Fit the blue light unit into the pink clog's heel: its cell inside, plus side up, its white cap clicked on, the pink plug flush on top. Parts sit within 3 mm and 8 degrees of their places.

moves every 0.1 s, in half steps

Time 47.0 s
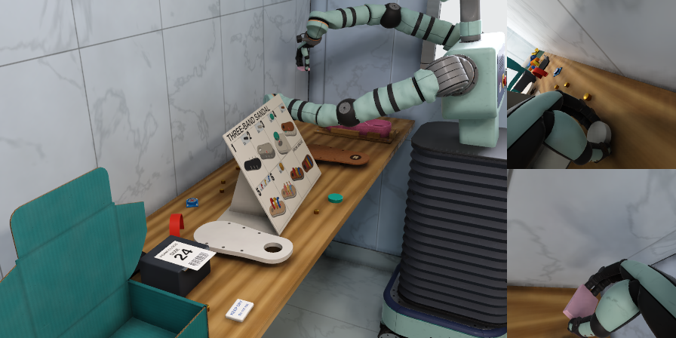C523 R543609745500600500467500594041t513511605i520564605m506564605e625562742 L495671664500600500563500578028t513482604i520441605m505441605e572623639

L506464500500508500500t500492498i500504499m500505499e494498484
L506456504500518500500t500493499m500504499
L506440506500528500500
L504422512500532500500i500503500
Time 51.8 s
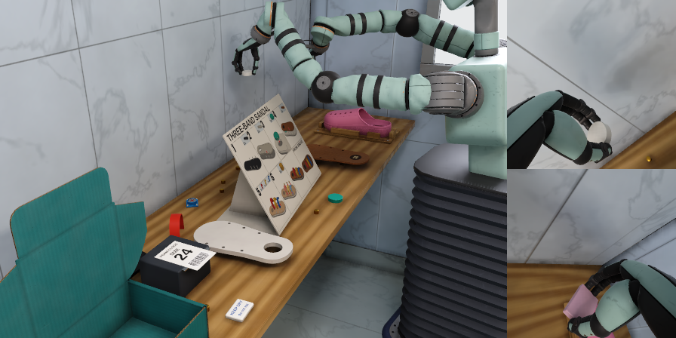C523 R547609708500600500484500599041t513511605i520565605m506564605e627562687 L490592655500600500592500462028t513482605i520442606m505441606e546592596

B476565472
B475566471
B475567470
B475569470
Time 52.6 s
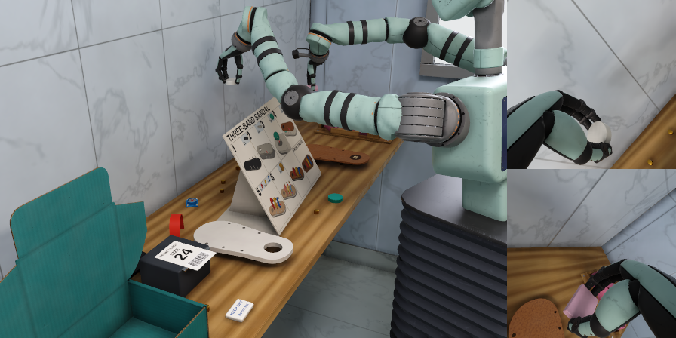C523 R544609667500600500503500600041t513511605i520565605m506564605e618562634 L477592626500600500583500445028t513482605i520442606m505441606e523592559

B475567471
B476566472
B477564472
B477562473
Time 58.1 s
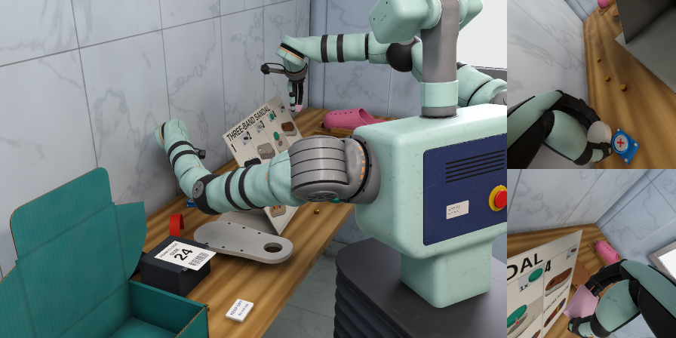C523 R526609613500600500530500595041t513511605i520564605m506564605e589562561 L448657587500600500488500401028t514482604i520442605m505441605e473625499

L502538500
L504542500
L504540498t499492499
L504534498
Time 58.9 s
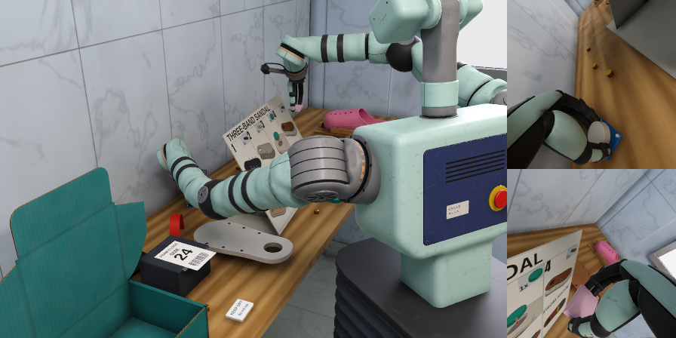C523 R526609613500600500530500595041t513511605i520564605m506564605e589562561 L447671588500600500488500401028t513482605i520442605m505440605e476628500

hold
hold
Lt500496500i500502500m500502500
L502494498t500499500i500500501m500501500
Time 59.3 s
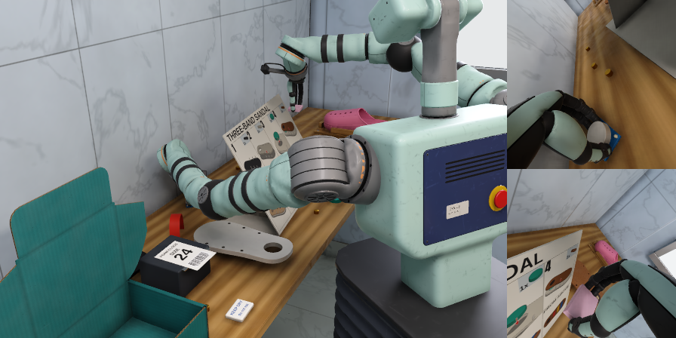C523 R526609613500600500530500595041t513511605i520564605m506564605e589562561 L447672588500600500488500401029t513482605i520441605m505440605e476628500

Lt500501500i500499500m500499500
Lt500502500i500498500m500498500
Lt500502500i500498500m500497500
Lt500503500i500497500m500497500
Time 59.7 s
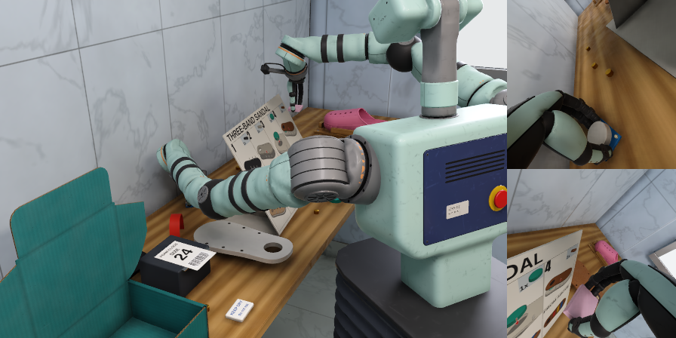C523 R525609613500600500530500595041t513511605i520564605m506564605e589562561 L447671588500600500488500401033t513484605i520439606m505438606e476628500

hold
Lt500501500i500498500
Li500498500
hold
L504494498
hold
L504492498
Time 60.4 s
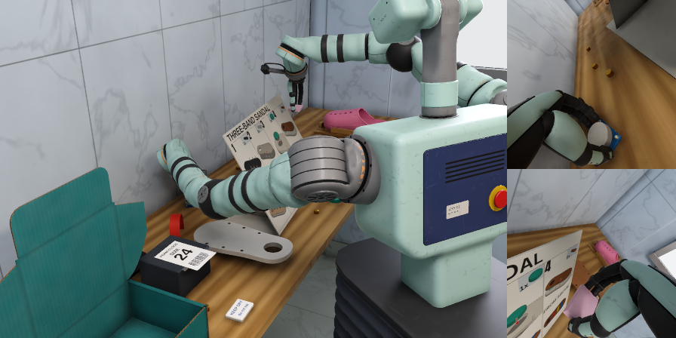C523 R526609613500600500530500595041t513511605i520564605m506564605e589562561 L447671588500600500488500401037t513486605i520436606m505436606e476628500

L504488498
L504482498
L504480496
L502482498
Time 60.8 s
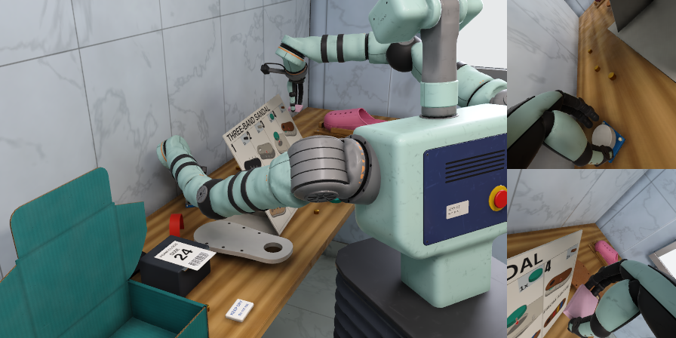C523 R526609613500600500530500595041t513511605i520564605m506564605e589562561 L447668588500600500488500401037t513486605i520436606m505436606e475628499

L502490498
hold
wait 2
Lt500493500i500506500m500506500
L502494496t500488500i500511500m500511500
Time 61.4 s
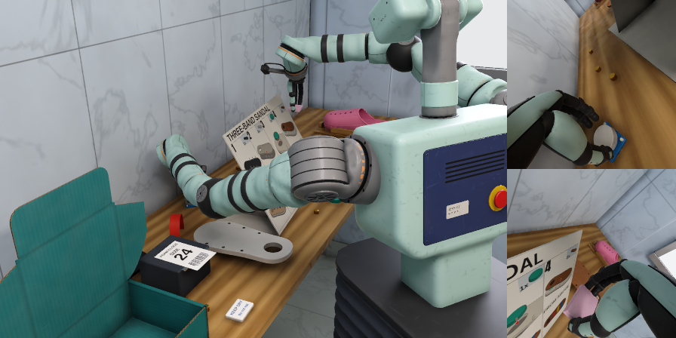C523 R526609613500600500530500595041t513511605i520564605m506564605e589562561 L447668588500600500488500401035t513485605i520437606m505437606e475627499

Lt501488498i499506499m500505499
Rt502510499 L502496496t500498500i500502500m500502500
Lt500498500i500502500m500502500
L502496496t501486495i499509498m500509497
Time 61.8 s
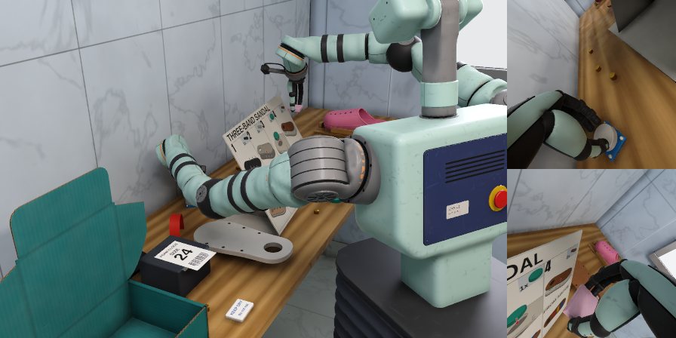C523 R526609613500600500530500595041t514510605i520564605m506564605e589562561 L447668587500600500488500401020t513476605i520443605m505443606e475627499

Lt500499500i500502500m500502500
Lt501493498i500504499m500504499
L504500498t502485494i499508497m500507497
Rt499511499 L504506498t500499500i500501500m500501500
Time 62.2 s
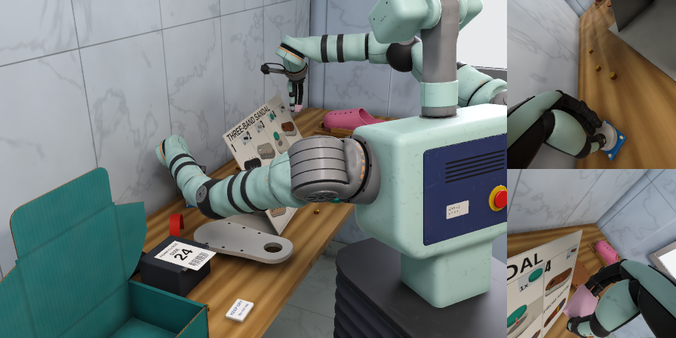C523 R526609613500600500530500595041t514510605i520564605m506564605e589562561 L447668587500600500488500401003t514466602i520450604m505450604e475627499

L504510498t499508502i500497501m500497501
L504510498i501495502
L502516496i501494502m500496502
L502522496t499508502i501494502
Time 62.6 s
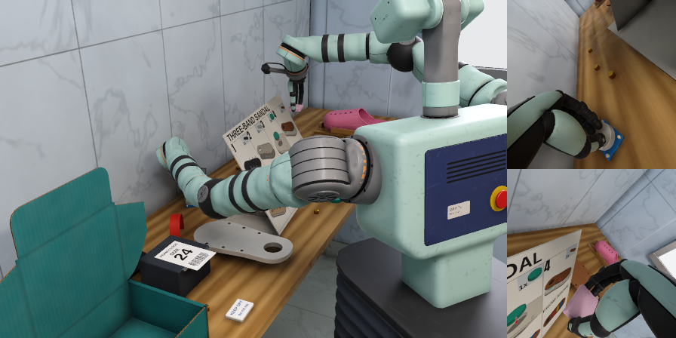C523 R526608612500600500530500595041t513511605i520564605m506564605e589562561 L447670587500600501488501401006t513469603i519451604m505449604e475627500

L502524496t499508503i501494502m500497502
L502520498t499510503i501493502m500496502
L502512498t499511503i502492502
L502504498t499512503i502492502
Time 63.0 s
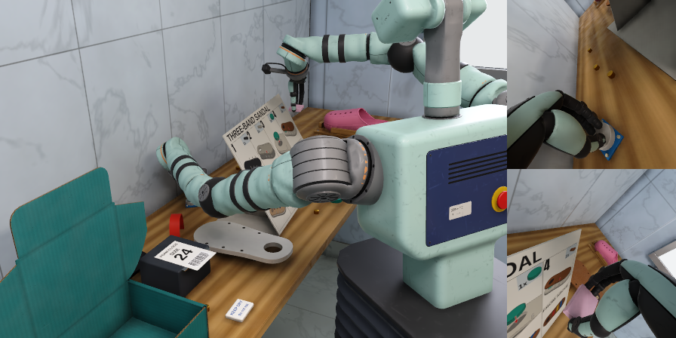C523 R526609612500600500530500595041t513511605i520564605m506564605e589563561 L447670587500600501488501401006t513469603i519450604m505449604e476627500

L502496496t499513503i502492502m501495502
L502488496t499513502i501493502m501496502
R504494496 L502488496t499510502i500497501
L504488496t500498500i499503500m500499501
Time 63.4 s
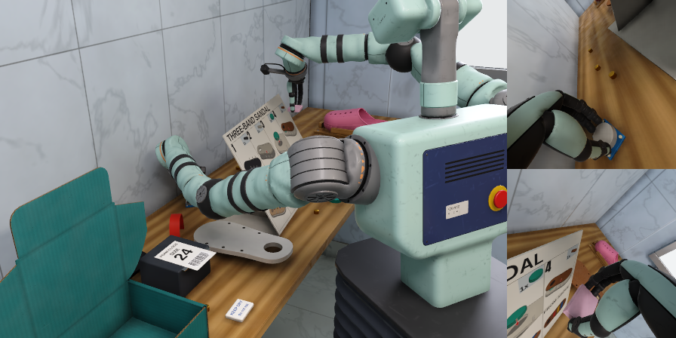C523 R525609613500600500530500595041t513511605i520564605m506564605e589562561 L447669587500600500488500401025t512481606i521442606m506445606e475627499

L504490496t500493499i499505499m500502499
hold
hold
hold
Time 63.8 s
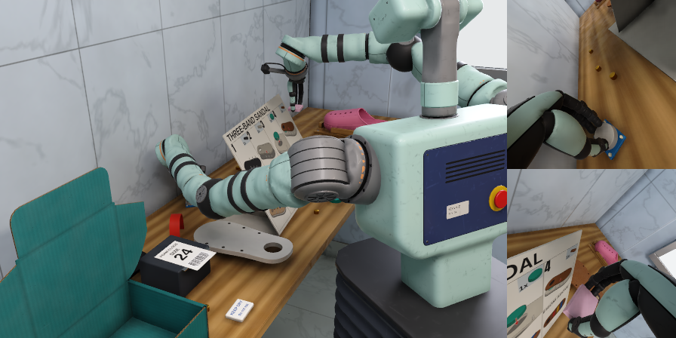C523 R526609613500600500530500595041t513511605i520564605m506564605e589562561 L447668587500600500488500401016t512475605i520447606m506446606e475627499

L504494498t500502500i500498500m500498500
L504492498t500507500i500492500m499493500
L504492496t500513500i500487500m499487500
L504492496t501512500i500488500m500488500
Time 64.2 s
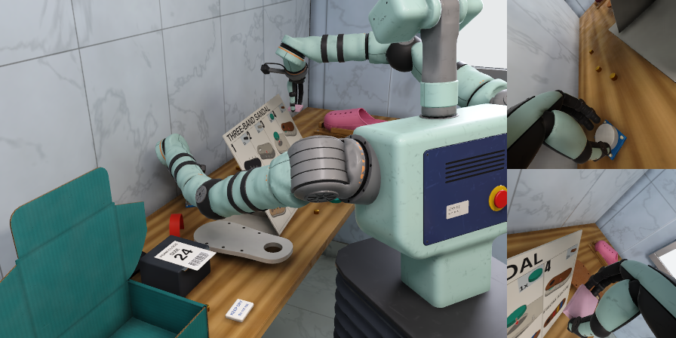C523 R526609613500600500530500595041t513511605i520564605m506564605e589562561 L447667587500600500488500401032t512483605i520438606m505438606e475627499

hold
L502494498
hold
L504496498
L504500498
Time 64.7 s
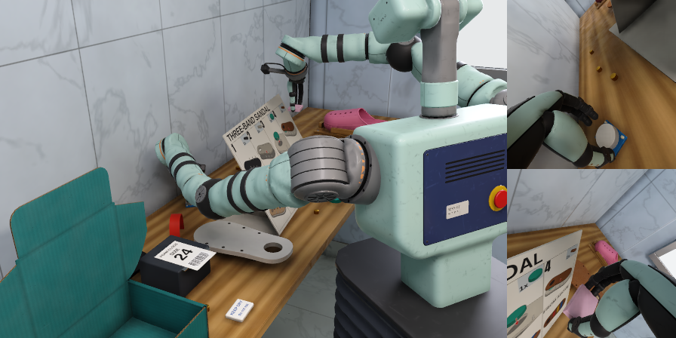C523 R526609613500600500530500595041t513511605i520564605m506564605e589562561 L447667587500600500488500401043t513488605i520433606m506432606e475627499

L504502498
L504508500
L504516502
L504514502
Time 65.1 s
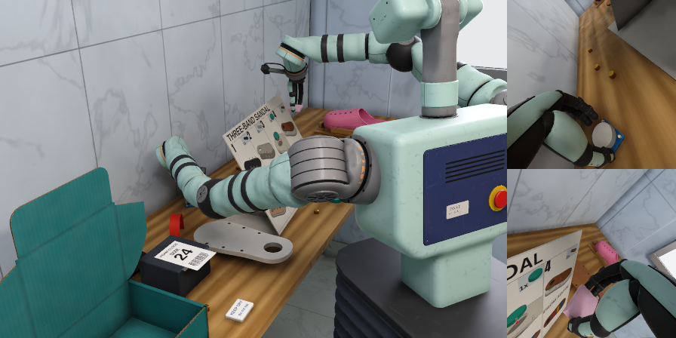C523 R526609613500600500530500595041t513511605i520564605m506564605e589562561 L447670588500600500488500401043t513489605i520433606m506432606e475627500

L506508500
hold
hold
hold
Lt500494500i500505500m500506500
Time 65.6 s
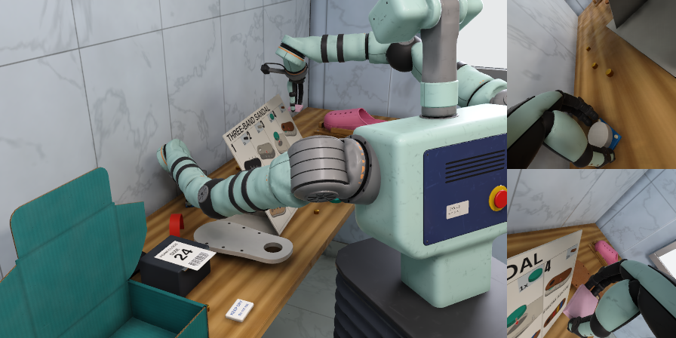C523 R526609613500600500530500595041t513511605i520564605m506564605e589562561 L447671588500600500488500401043t513489605i520433606m506432606e476628500

hold
Lt500494500i500505500m500506500
Lt500494500i500506500m500506500
Li500506500m500506500
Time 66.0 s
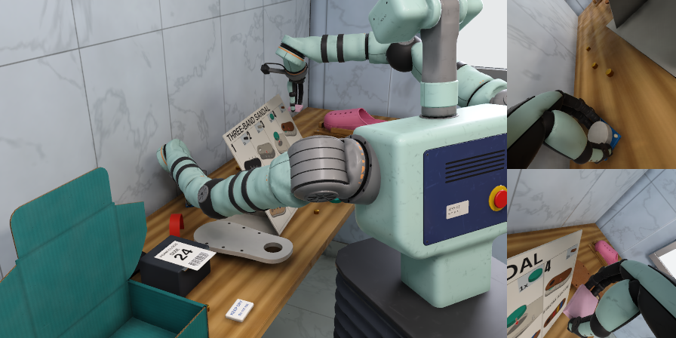C523 R526609613500600500530500595041t513511605i520564605m506564605e589562561 L447671588500600500488500401030t513483605i520440606m506439606e476628500

Lt499500500i500506500m500501500
Lt500496499i500502500m500502499
Lt500490498i499502499m500504498
Lt501488497
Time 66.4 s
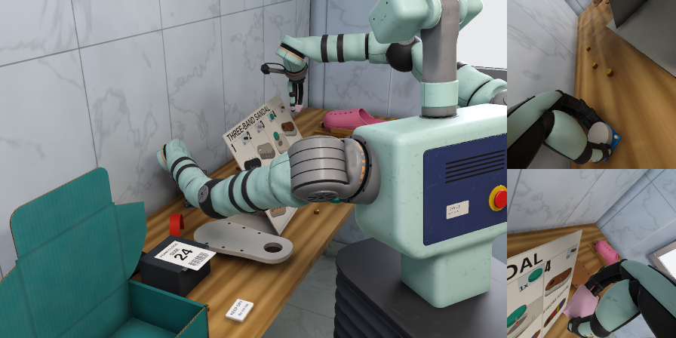C523 R526609613500600500530500595041t513511605i520564605m506564605e589562561 L447672588500600500488500401029t513482605i520441606m506440606e476628500

Lt501491498
Li500503499
Lt500493499i500504499
hold
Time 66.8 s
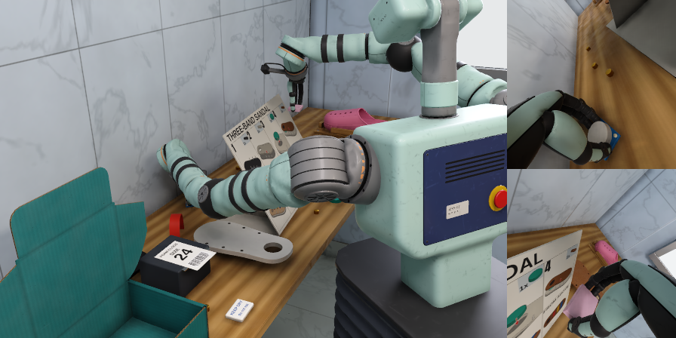C523 R526609613500600500530500595041t513511605i520564605m506564605e589562561 L447671588500600500488500401029t513482605i520441605m506440605e476628500

hold
R506492500500492500500 L502484498
R506486504500484500500 L502470498
R510468512500478500500t499510499 L506454498
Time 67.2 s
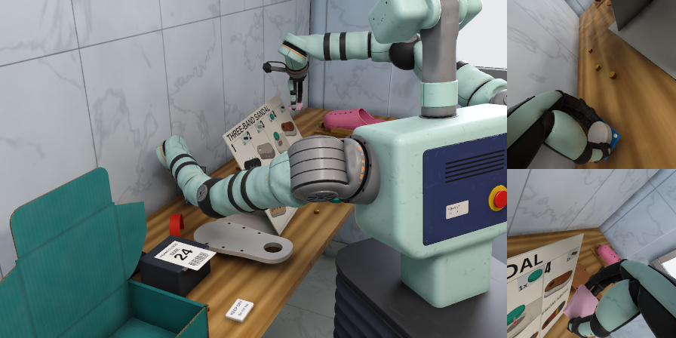C523 R526607614500600500522500598041t513511605i520564605m506564605e591561562 L447668588500600500488500401029t513482605i520441605m506440605e475627500

R514448522500472500500 L508436502
R520428532500466502500 L508416506
R522418536502464502500 L510400510
R518430532502468500500 L512396512
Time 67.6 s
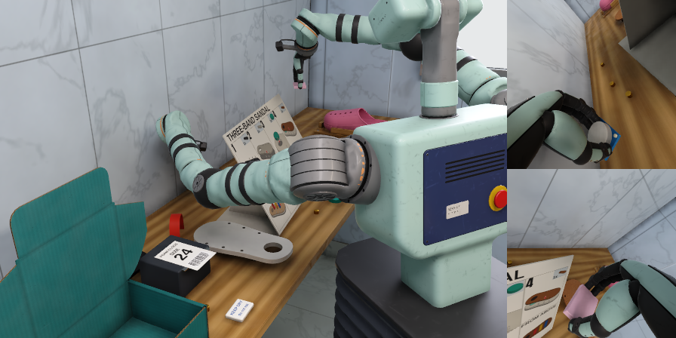C523 R529592621500600500497500600041t512511605i520564605m506564605e597556564 L449649590500600500488500401029t513482605i520441605m506440605e473622501

R514448522500472500500 L510394512
R508468512500478500500 L510396512
R506484504500484500500 L512396512
R506492500500492502500 L512396512
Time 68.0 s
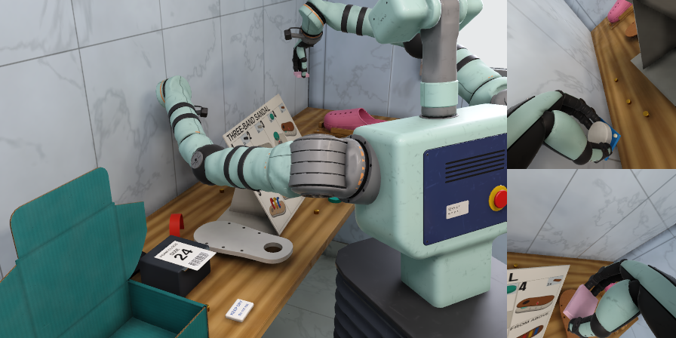C523 R530586624500600500482500598041t512511605i520564605m506564605e600555564 L450630593500600500488500401029t513482605i520441605m506440605e472610507

L512398512
L512406512
L510418510
L510436506
